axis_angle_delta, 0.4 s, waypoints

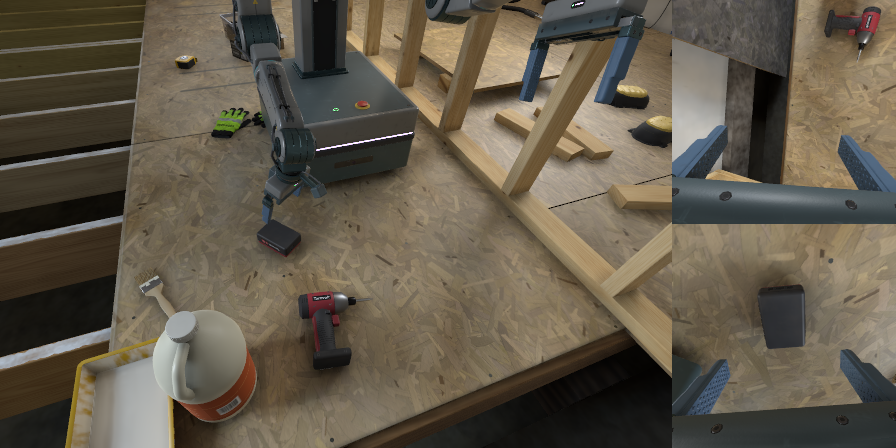R 465 -286 178, -23 -17 -96, 61 -79 -1, 110. L 761 90 560, 41 -26 -87, -91 0 -42, 110. Camera 1085 -377 773, -63 25 -73, 33 94 3

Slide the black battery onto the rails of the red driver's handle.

right position: 0.0 0.0 -10.3
left position: 0.1 0.0 -8.7
